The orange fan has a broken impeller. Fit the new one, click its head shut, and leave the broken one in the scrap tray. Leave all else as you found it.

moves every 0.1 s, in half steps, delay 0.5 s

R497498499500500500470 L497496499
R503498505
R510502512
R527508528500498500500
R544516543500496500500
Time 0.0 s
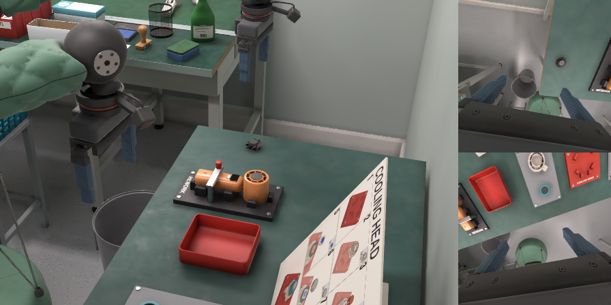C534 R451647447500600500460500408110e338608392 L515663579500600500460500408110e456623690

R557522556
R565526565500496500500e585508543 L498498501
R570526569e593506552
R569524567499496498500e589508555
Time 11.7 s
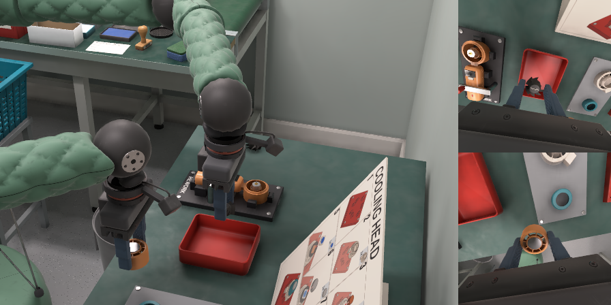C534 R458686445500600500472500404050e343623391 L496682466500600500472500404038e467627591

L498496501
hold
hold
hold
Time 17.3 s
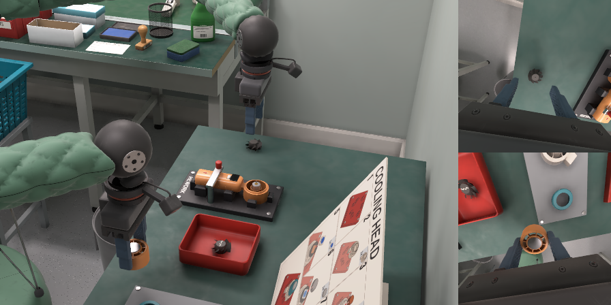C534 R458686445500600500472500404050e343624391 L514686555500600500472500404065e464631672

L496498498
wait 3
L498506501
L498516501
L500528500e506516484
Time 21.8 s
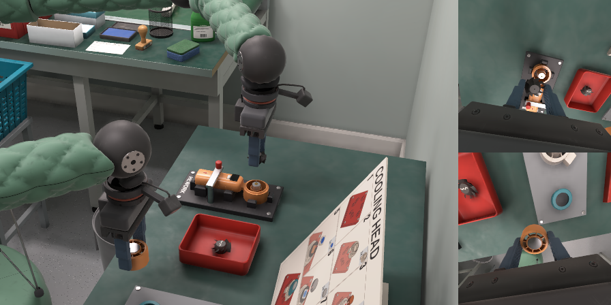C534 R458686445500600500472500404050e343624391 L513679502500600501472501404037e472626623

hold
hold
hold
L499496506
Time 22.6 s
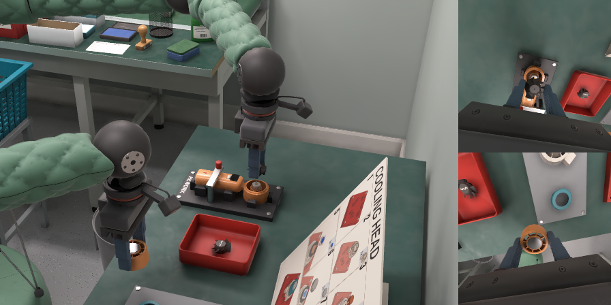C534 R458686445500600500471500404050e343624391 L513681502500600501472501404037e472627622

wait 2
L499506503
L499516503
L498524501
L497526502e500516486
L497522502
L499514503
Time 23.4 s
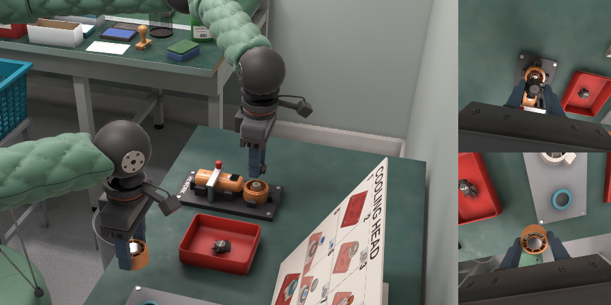C534 R458686445500600500471500404050e343624391 L513681503500600501472501404037e472628623

L499510503
L499508503
hold
hold
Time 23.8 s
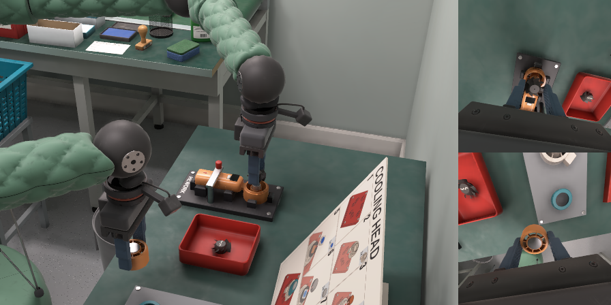C534 R458686445500600500471500404050e343624391 L513687502500600501472501404037e472629623

hold
hold
L499502503
L499508503
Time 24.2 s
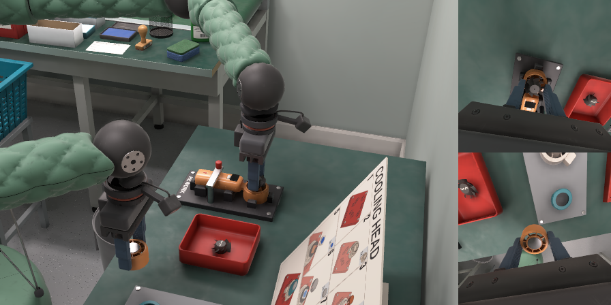C534 R458686445500600500471500404050e343624391 L513690502500600501472501404037e472631623

L499512503
L499518503
L499524503
L499528503
L499528503
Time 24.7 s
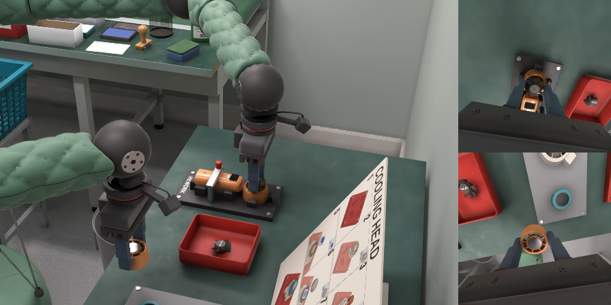C534 R458686445500600500471500404050e343624391 L513690502500600500472500404037e472631623

hold
hold
L499518503
L499508503
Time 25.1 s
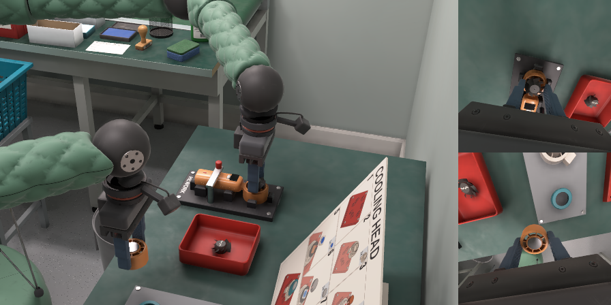C534 R457686445500600500472500404050e343624391 L513690502500600500472500404037e472632623

L499500503
L498492504
L498490504
hold
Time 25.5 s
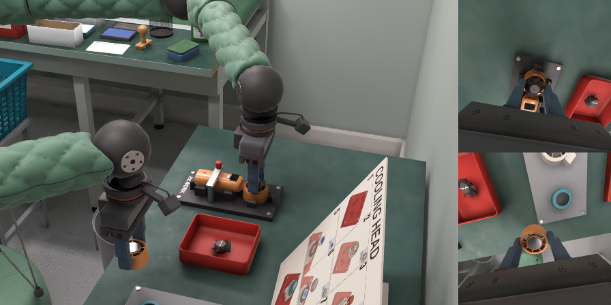C534 R458686445500600500472500404050e343624391 L513690502500600500471500404037e472632622

hold
hold
hold
hold
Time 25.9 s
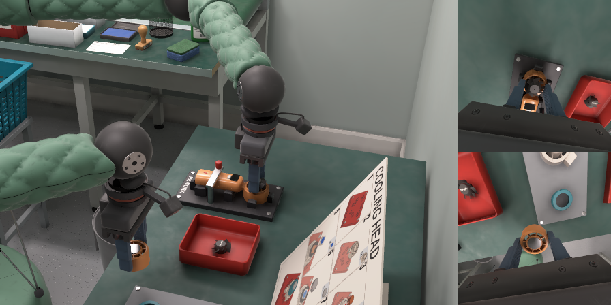C534 R458686445500600500471500404050e343624391 L513690502500600500472500404037e472632623

hold
hold
L498494504500500500525
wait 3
R504496507 L498492501
R511494514 L498480501
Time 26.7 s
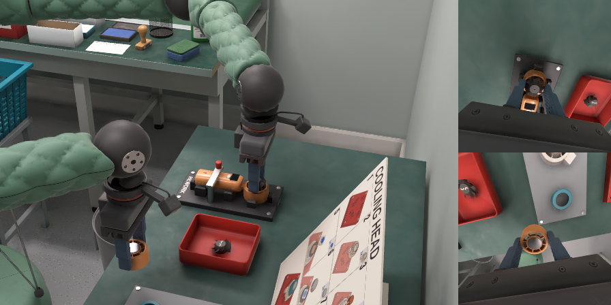C534 R458686445500600500471500404050e343624391 L513690502500600500472500404037e472632623

R524488530e544496521 L500462507500500500540e500486488
R542482547e564492533 L502442515500500500540e500476496
R556476562e579492542 L508440538500500500540
R563478569 L516460570500500500526
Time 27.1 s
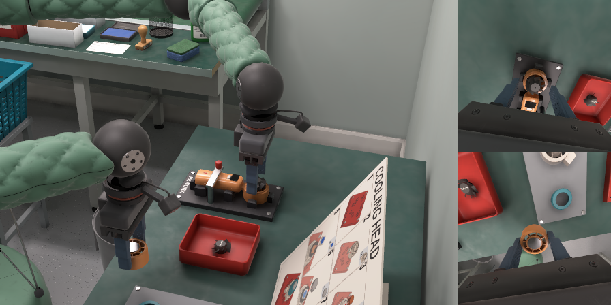C534 R458686446500600500472500404050e343624391 L513689502500600500472500404062e472631623

R569476575 L523472592
R569476575 L526480600
R568478573 L525482598e495502563
R568482573 L523484599e491498565
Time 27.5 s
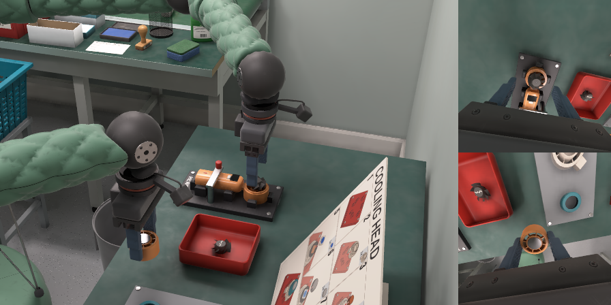C534 R465683453500600500472500404050e354621397 L514680504500600500472500404094e472626626

R569486575 L522482595e492502558
R570492576 L521484589e492508550
R569494575 L517486567e491506539
R567498571 L511490543
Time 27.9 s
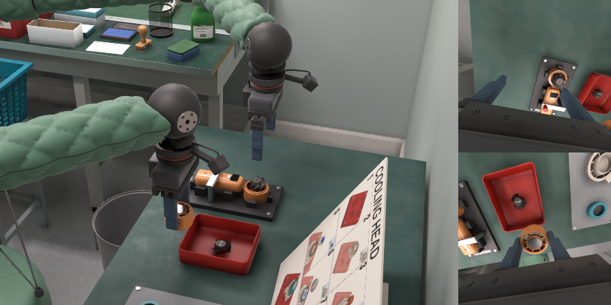C534 R480679468500600500471500404050e371619408 L519675524500600500472500404110e471625644

R565496568 L504492521
R559496562 L499494506
R546496549 L496496500
R530496533
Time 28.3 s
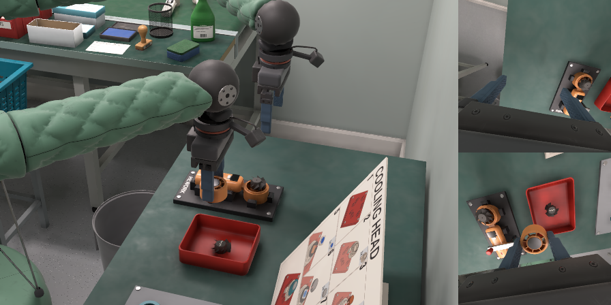C534 R495677484499600500471500404050e387619423 L524672544500600500472500404110e468624658

R515496516
hold
hold
hold
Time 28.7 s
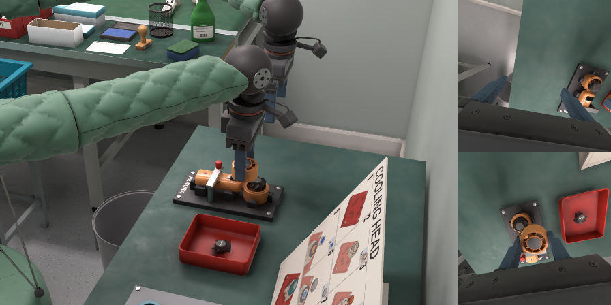C534 R511677500499600500471500404050e399619438 L526671548500600500472500404110e467624661

hold
hold
hold
R495498496 L497496495
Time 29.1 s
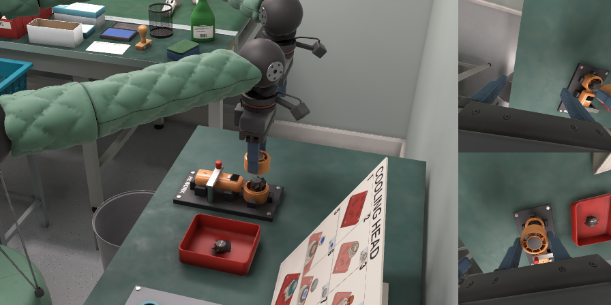C534 R513677503500600500472500404050e401620441 L525671548500600500472500404110e467624661

R494498494
hold
L496496498
hold
L497496499
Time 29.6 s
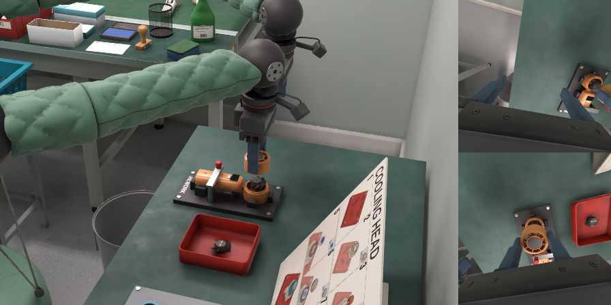C534 R513677502500600500471500404050e401620441 L525671548500600500472500404110e467624661

hold
hold
hold
hold
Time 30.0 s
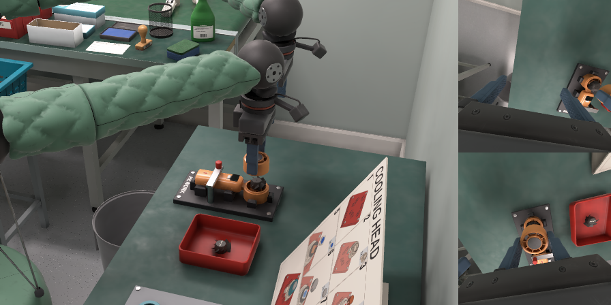C534 R513677502500600500472500404050e401620440 L525671548500600500472500404110e467624660

R499506498
R500518500e514516517
R498526501
R498528501
R497524499
R497516499
R497510499
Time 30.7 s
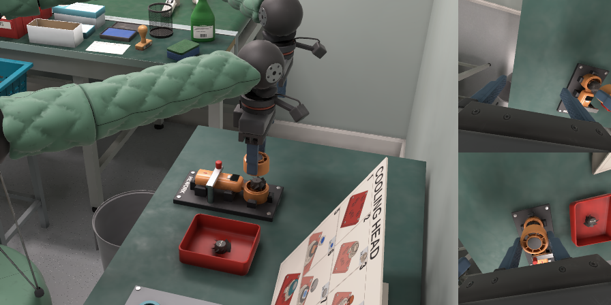C534 R513679502500600500472500404050e401620441 L525671547500600500472500404110e467624660

R497512499
R497510499
R497510499
hold
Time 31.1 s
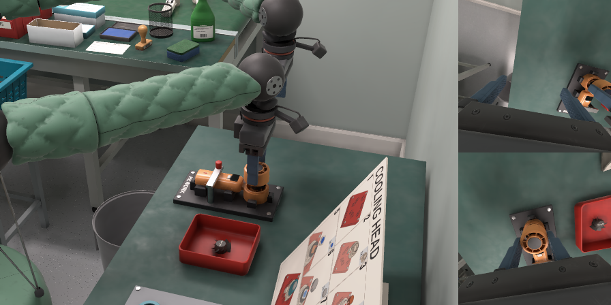C534 R513685502500600500472500404050e401623441 L525671547500600500472500404110e467624660

R497500499
hold
hold
R497502499
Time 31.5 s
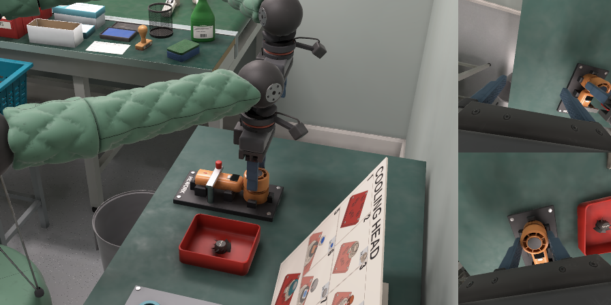C534 R513688502500600500471500404050e402624441 L525671547500600500472500404110e467624660

R497506499
R497512499
R497518499
R497524499
R497528499
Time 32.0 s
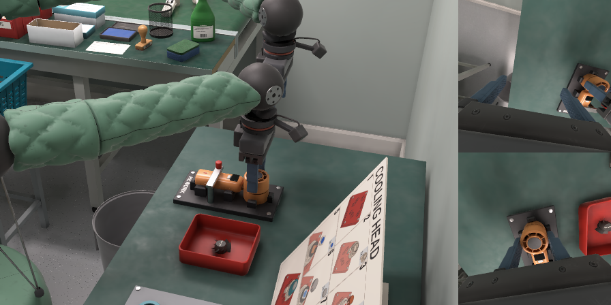C534 R513689502500600500471500404050e402625441 L525671547500600500472500404110e467624660

hold
R497526499
hold
hold
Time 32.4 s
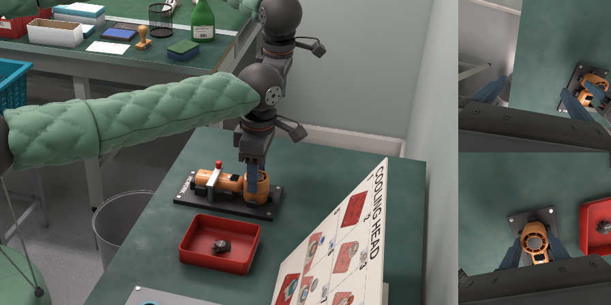C534 R513689502500600500471500404051e402625441 L525671548500600500472500404110e468624660

R497518499
R497508499
R497500499
R497492499
R497490499
hold
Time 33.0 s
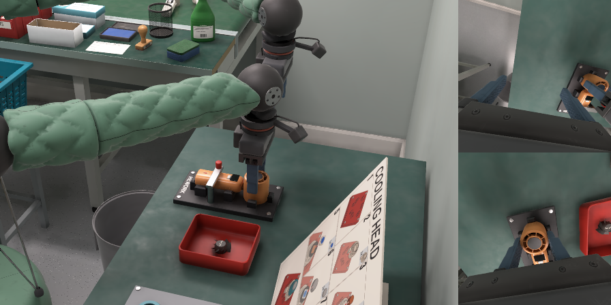C534 R513689502500600500472500404050e402626441 L525671547500600500472500404110e468624660

hold
hold
hold
hold
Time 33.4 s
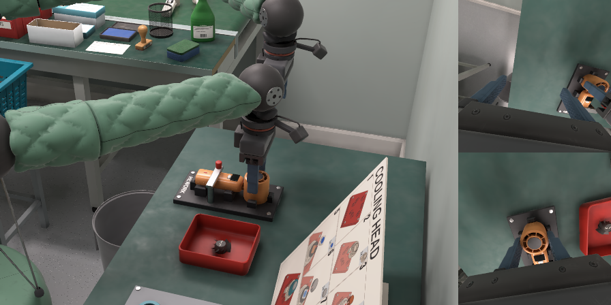C534 R513689502500600500471500404050e402625441 L526672547500600500472500404110e467624660

hold
R497490499500500500529
hold
hold
R497496499501500502500
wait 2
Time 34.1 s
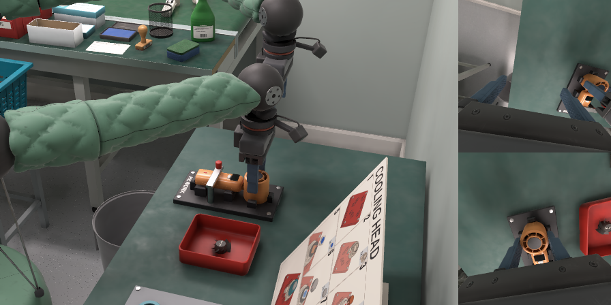C534 R513689502500600500472500404050e401625441 L525671547500600500472500404110e467624660

R496492498
R494480499
R497462499
R497444499
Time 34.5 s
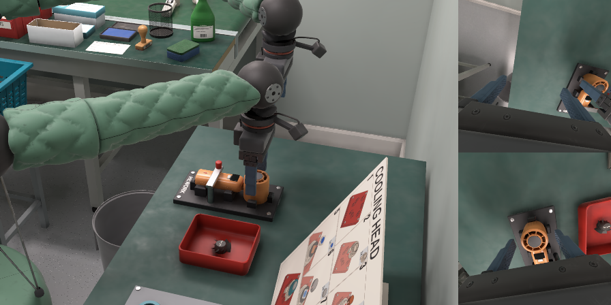C534 R513688502500600500472500404079e402625441 L525671548500600500472500404110e467624660

R486434490500500500531
R471430473
R458436456
R447442446
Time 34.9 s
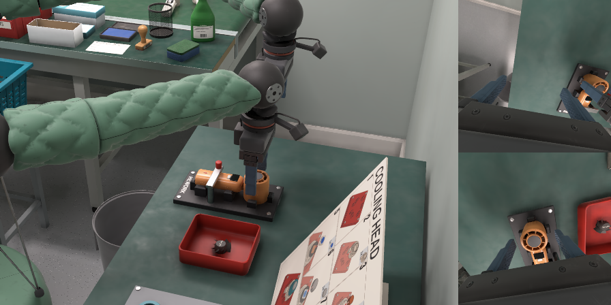C534 R513685502500600500472500404079e401623441 L525671547500600500472500404110e467624660

R442452442e462480455
R448458448e464484462
R458466460
R472478475
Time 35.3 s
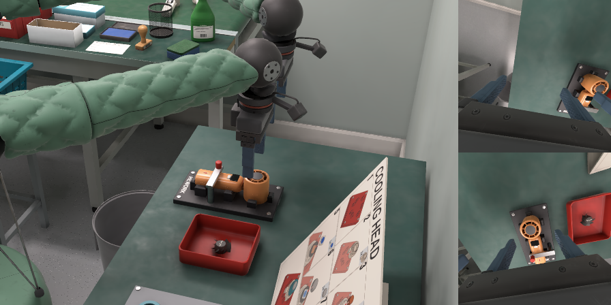C534 R509673499500600500472500404092e396616435 L525671547500600500472500404110e467624660

R486486485
hold
hold
hold
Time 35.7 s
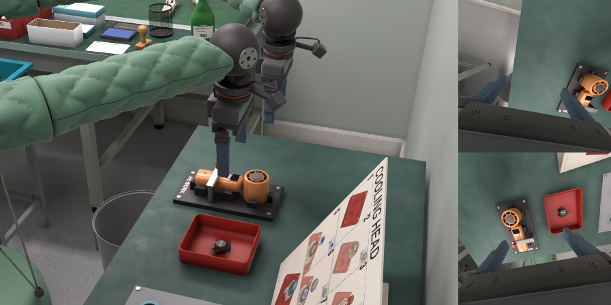C534 R497662486500600500472500404110e386611424 L525671548500600500472500404110e467624660

hold
hold
hold
hold
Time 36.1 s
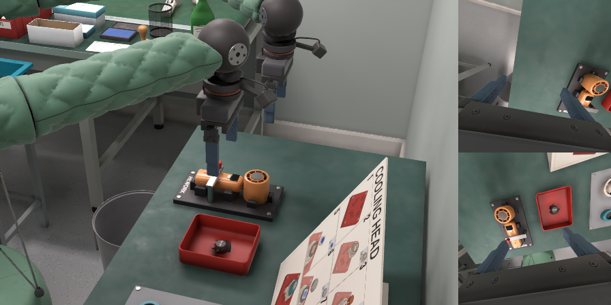C534 R496661484500600500472500404110e385610423 L525671548500600500472500404110e467624660

hold
hold
hold
hold
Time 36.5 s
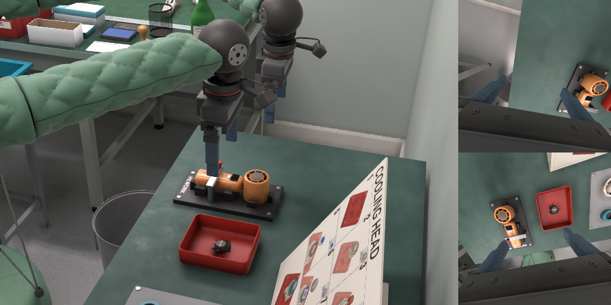C534 R496661484500600500472500404110e385610423 L525671547500600500472500404110e467624660

hold
hold
hold
hold
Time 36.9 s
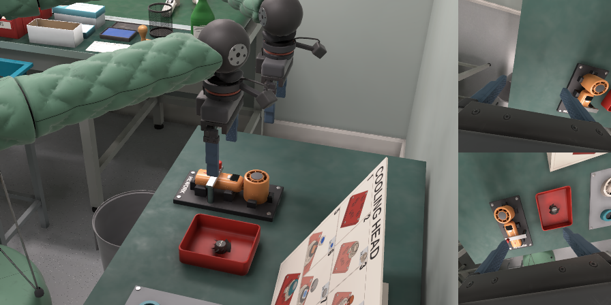C534 R496661484500600500472500404110e385610423 L525671547500600500472500404110e467624660

done
